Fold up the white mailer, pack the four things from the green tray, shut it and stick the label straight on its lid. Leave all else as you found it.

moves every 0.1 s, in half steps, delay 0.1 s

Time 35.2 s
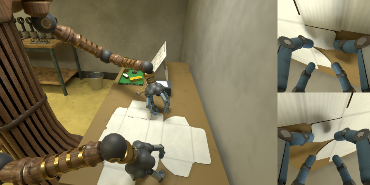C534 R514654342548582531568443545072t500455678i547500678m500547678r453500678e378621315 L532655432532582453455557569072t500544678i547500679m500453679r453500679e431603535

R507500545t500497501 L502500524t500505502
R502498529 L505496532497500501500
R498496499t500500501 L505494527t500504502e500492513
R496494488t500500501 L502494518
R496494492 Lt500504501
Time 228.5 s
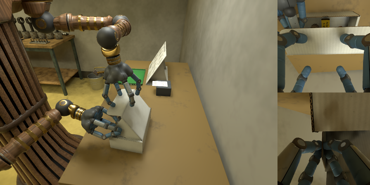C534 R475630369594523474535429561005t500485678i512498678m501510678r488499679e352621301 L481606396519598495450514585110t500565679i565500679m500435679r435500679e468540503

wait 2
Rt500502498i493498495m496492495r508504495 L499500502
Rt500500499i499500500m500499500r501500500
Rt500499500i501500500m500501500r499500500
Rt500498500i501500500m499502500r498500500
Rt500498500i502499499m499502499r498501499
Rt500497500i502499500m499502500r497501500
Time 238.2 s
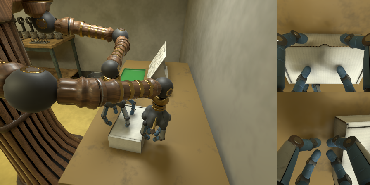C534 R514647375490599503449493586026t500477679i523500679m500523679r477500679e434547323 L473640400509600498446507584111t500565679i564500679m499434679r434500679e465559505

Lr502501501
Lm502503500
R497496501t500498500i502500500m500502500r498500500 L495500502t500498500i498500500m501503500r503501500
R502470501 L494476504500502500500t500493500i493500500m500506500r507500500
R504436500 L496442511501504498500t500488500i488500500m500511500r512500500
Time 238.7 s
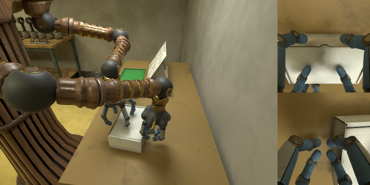C534 R514647375490599503449493586026t500477679i523500679m500523679r477500679e434547323 L473640400509600498446507584109t500564679i564500679m500436679r435500679e465559505

R504418501e504460500 L507432543503516486500t500488500i488500500m500512500r512500500e503446537
R499418504499500497500e503456499 L524448579505530474500t500488500i488500500m500512500r512500500e496438573
R483424522496498488500e492452482 L533462600507538469500t500488500i488500500m500512500r513500500e486446589
R462432544493498478500e482446468 L535470601507538469500t500488500i488500500m500512500r512500500e479448592
R448438555493498472500e480444467 L535476601510538467500t500488500i488500500m500512500r513500500
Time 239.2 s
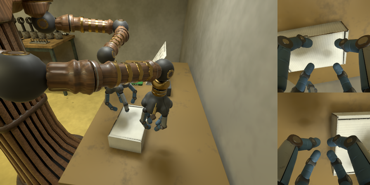C534 R514627377495600501448496585030t500475679i525500679m500525679r475500679e433535319 L478627415526597498466511593075t500546679i548500679m500452679r452500679e464546519

R441438561493498467500e480440473 L535482601513538466500t500489500i488500500m500512500r512500500
R442444558494498470500e487442489 L536488603513536464500t500494498i491500497m500509497r510500497
R463468535496498482500 L541494609518538462500t500499500i498500500m500502500r502500500
L544498617523538460500t500499499i498500499m500502499r503500499
L545502619525536460500t500489496i486500494m500514494r515500494e439458588
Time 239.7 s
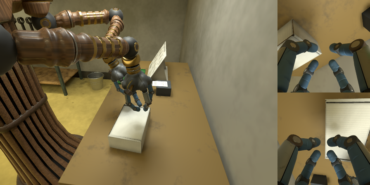C534 R502613391521598495448516584030t500475679i525500679m500525679r475500679e428518312 L489622444555584494505503600047t500533678i533500677m500467677r468500678e452532547

L545506619526534458500t500499501i499500501m500501501r501500501e437468579
L542514616531532458500t500498499i495500498m500505498r505500498e443484566
L541524613533528457500t500492497i488500495m500512495r512500494e449508558
L542536612536524456500t500502501i504500502m500497502r495500502
Re503506503 L543546610536522456500t500505503e435582566
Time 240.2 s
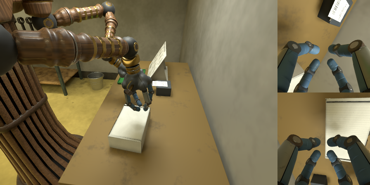C534 R502613391521598495448515584030t500475679i525500679m500525679r475500679e428519312 L502625476580559492532468589032t500527676i524500675m500475675r477500675e435525568

L544550606535522458500e399624582
L538548599534518461500e384632576
L519530563520510475500e423588542
R497498497 L504510518506504489500e472538511
hold
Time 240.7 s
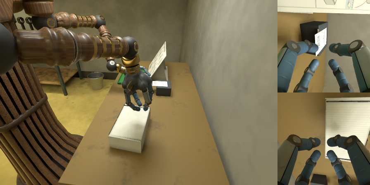C534 R502613391521598495448515584030t500475679i525500679m500525679r475500679e428519312 L512636503594532490530433568043t500531679i531500679m500469679r468500679e412549585

hold
hold
hold
L497496501
L496494499
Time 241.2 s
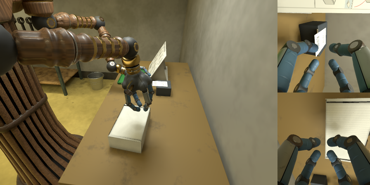C534 R502613391520598495448515584030t500475679i525500679m500525679r475500679e428519312 L513636502595531490529433568043t500532679i532500679m500469679r468500679e411551585

hold
hold
hold
hold
L511526498e488548498
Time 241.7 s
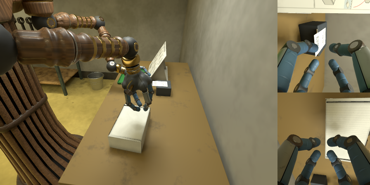C534 R502613391520598495448515584030t500475679i525500679m500525679r475500679e428519312 L513635502595531490529433568043t500532679i532500679m500469679r468500679e411550585

L525550496e488574491
L530542494e503554486
L530520494
L528510493
L525508495
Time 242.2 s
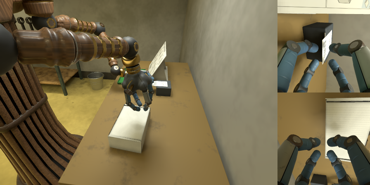C534 R502613391521598495448515584030t500475679i525500679m500525679r475500679e428519312 L520644502595531490529433568043t500532679i532500679m500469679r468500679e410561583

L514504497
hold
L498496499
hold
hold
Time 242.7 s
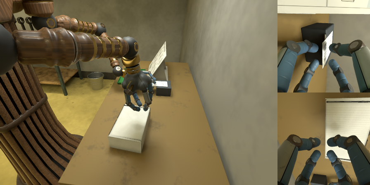C534 R502613391521598495448515584030t500475679i525500679m500525679r475500679e428519312 L523645501595531490529433568043t500532679i532500679m500469679r468500679e413562581

hold
L497498497
L498498495
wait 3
Lt500494500i496500500m500504500r505500500
hold
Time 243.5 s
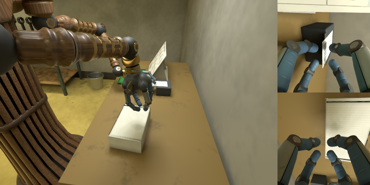C534 R502613391520598495448515584030t500475679i525500679m500525679r475500679e428519312 L523645501595531490529433568043t500531679i532500679m500469679r468500679e413563581

Lt500494500i495500500m500505500r505500500
Lt500494500i495500500m500505500r506500500
Lt500495500i495500500m500505500r505500500
Lt500494500i495500500m500505500r506500500
Lt500494500i495500500m500505500r506500500
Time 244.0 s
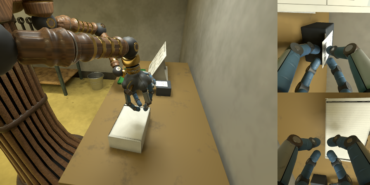C534 R502613391521598495448515584030t500475679i525500679m500525679r475500679e428519312 L523645501595531490529433568026t500521679i524500679m500476679r476500679e413563581

Lt500494500i495500500m500505500r506500500
Lt500494500i495500500m500505500r506500500
Lt500494500i495500500m500505500r506500500
Lt500494500i494500500m500506500r506500500
Lt500499499i494500499m500506499r507500499
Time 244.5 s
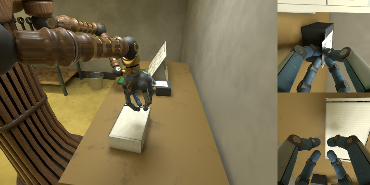C534 R502613391521598495448515584030t500475679i525500679m500525679r475500679e428519312 L523645501595531490529433568010t500513680i517500679m500483679r485500680e413563581

Lt500500499i494500500m500506500r507500499
Li494500500m500501500r507500499
Lt500495498i497500498m499504498r505500497
Lt500491496i491500494m499509494r511500493
Lt500488494i485500490m499515491r516500489
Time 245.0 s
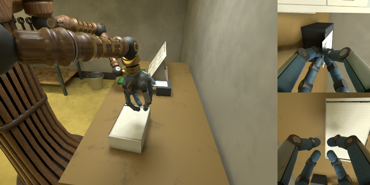C534 R502613391521598495448515584030t500475679i525500679m500525679r475500679e428519312 L523645501595531490529433568006t500512679i514500680m500487679r488500680e413563581

Lt500489494i485501491m499515491
Lr516500490
Lm499513492
L496500499i487500492
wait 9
L494492498
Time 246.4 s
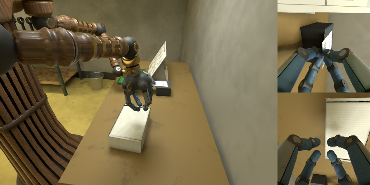C534 R502613391521598495448515584030t500475679i525500679m500525679r475500679e428519312 L523645501595530490529433568003t500510679i512500678m501488678r489500679e413563581

L492478499
L487464500
L483456500
L485452501t500493496i493500496m500507496r511500494
L485448499
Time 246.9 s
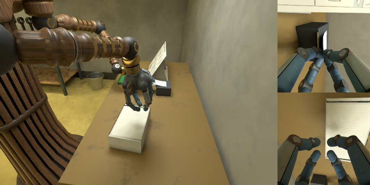C534 R502613391520598495448515584030t500475679i525500679m500525679r475500679e428519312 L522639501595531490529433568002t500510679i511500678m500489678r489500679e412558583

L487444501e502456507
L485444501i492501495m500509495
L487456500
L492478499
hold
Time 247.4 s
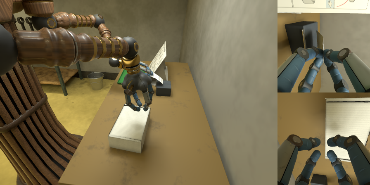C534 R502613391520598495448515584030t500475679i525500679m500525679r475500679e428519312 L518625502595531490529433568002t500510679i512499678m500488678r489499679e410547586

hold
hold
hold
L482498457
L465496417500502500500
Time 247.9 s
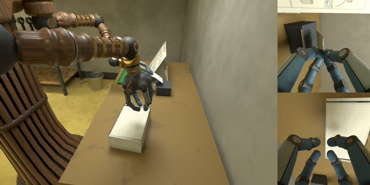C534 R502613391520598495448515584030t500475679i525500679m500525679r475500679e428519312 L518625502595531490529433568002t500510679i512499678m500488678r489499679e410546586

L458496399t500492496i491501495m500511494r513501493e553538460
L460498402500502500500t500493496i492501495m500509495r511501493e555538454
L460500402500504500500
L459498404
L459498404500502500500i492501496
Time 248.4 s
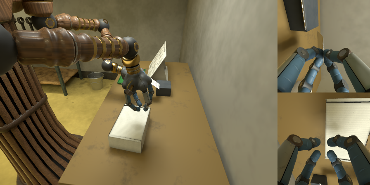C534 R502613391520598495448515584030t500475679i525500679m500525679r475500679e428519312 L508625477594531487531433567002t500510679i512499678m500488678r489499679e422556577

L459498404501504498500
L461498403501504498500e551550431
L461496403e551550425
L460496402500502500500e546552421
L459498404500504500500e541550417
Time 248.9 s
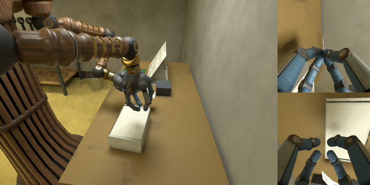C534 R502613391520598495448515584030t500475679i525500679m500525679r475500679e428519312 L498624450594531485532433567002t500510679i512499678m500488678r489499679e436570559

L459498404e538548414
L459498404500504500500
L459498404
L461498404501502498500
L461496404499504497500
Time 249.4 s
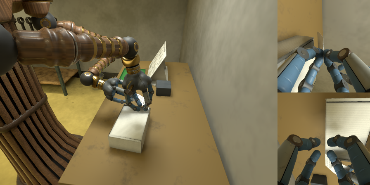C534 R502613391521598495448515584030t500475679i525500679m500525679r475500679e428519312 L488624423593532483535433565002t500510679i512500678m500488678r489499679e446584535

L458498406
L458498406500504500500
L462498411500504500500
L475498446
hold
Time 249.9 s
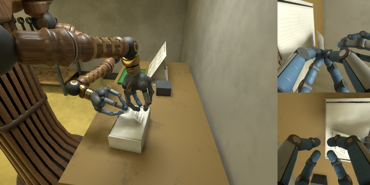C534 R502613391520598495448515584030t500475679i525500679m500525679r475500679e428519312 L478624397593531480536433564002t500510679i512500678m500488678r489499679e449595508

hold
hold
L499498502
hold
hold
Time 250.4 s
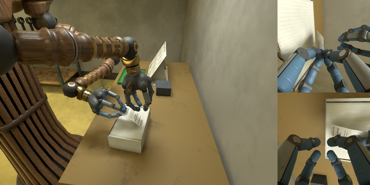C534 R502613391521598495448515584030t500475679i525500679m500525679r475500679e428519312 L477624395593531480536433565002t500510679i512500678m500488678r489499679e449595506

L499498502
hold
hold
hold
R500514500 L497514501e502498501
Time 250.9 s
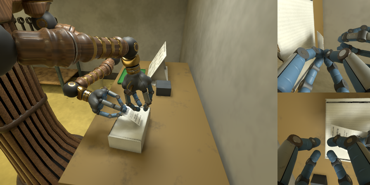C534 R502613391521598496448515584030t500475679i525500679m500525679r475500679e428519312 L477624395593531480537433564002t500510679i512500678m500488678r489499679e449595506

R503530499 L497530501
R503536499 L497532501501500503500
R502534501 L496528500502502507500
R500536500 L493524502501502509500
R498536499 L492520504502500511500
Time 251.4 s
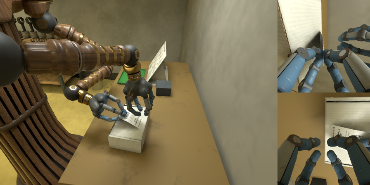C534 R503622391520598496448515584030t500475679i525500679m500525679r475500679e429524312 L477631395592534479539434564002t500510679i512500678m500488678r489499679e448597506

R500534500e507522509 L495520502507500522500
R499536502e508520512 L497518501509500529500
R497542501 L497508501503500520500i491501495m500510494r512501493
R497542501 Li492501495m500509495r511501494
R498534499 L498498499
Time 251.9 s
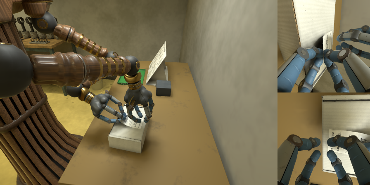C534 R503633390520598495448515584030t500475679i525500679m500525679r475500679e430530314 L476636396584550481550439561002t500510679i512500678m500489678r489500679e447598508

R498524499
R497516501
R495512502
R483508505 Li492500496
R470506506e499500497
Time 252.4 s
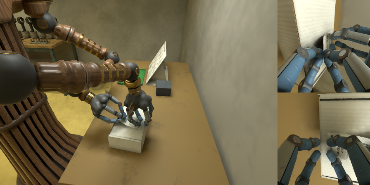C534 R503638391521598496448515584028t500475679i523499678m499523678r475500679e431534314 L476636396584550481550439561002t500510679i512500678m501489678r489500679e447598508

R463506508m501503501e498500495
R465504508i504501502m501504502e498502495
R477504504i505502503m501505503e497504497
Ri506502503m501506503e500504500
Ri507502503m502507503
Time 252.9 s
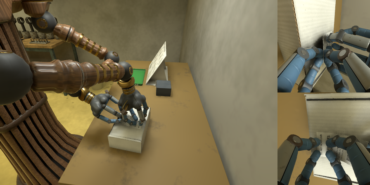C534 R496639392521598496448515584026t500475679i521499677m499521677r475500679e430533312 L476636396584550481550439561002t500510679i512500678m501488678r489500679e447598508

R496504500
Ri508502503m502508503 Lt500494497i495500497m500507496r509500495
Ri508502504m502508504 L498498499t500498499i498500499m500502499r503500499
Ri509502504m502508504 L497496497t500501500i501500500m500499500r499500500
Rm502509504 L495496496t500501500i501500500m500499500r499500500
Ri509502504m502509504 L495496496t500502500i502500500m499498500r498500500
